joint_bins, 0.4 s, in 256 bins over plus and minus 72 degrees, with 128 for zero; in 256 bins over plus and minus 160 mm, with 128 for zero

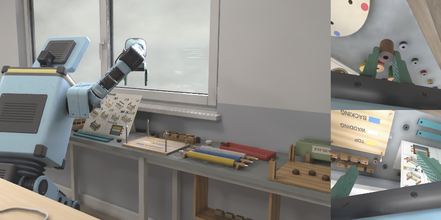R joints 43 132 9 102 135 -98 16, 369 -436 1118, 0 0 -100, 0 100 0, 110. L joints 126 40 -98 53 -92 73 -152, 714 419 827, 26 7 -96, -25 97 0, 25. Torso joints 302. Base. Camera -1505 -943 1274, 97 17 -16, 18 -98 1

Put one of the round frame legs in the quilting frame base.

128 128 128 128 128 128 128 255 135 127 130 126 129 137 126 0 128 128 128 128
